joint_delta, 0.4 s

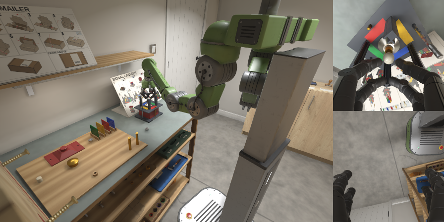R joints 73 -56 88 80 121 147 -42, 164 -463 89, 0 0 -100, 0 100 0, 126, tips 18 -74 147, 18 74 147, -18 74 147, -18 -74 147. L joints -5 12 51 58 145 125 26, 644 113 156, 33 -17 -93, 47 88 0, 22, tips 19 19 146, 18 -19 147, -18 -11 144, -18 8 143. Torso joints 750. Base. Camera -272 745 635, 66 -58 -48, -65 -76 3

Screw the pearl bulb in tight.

Ri500500500m500500500 L450511494524344533793505t500502500i500497500m500490503r500512504 B500500500
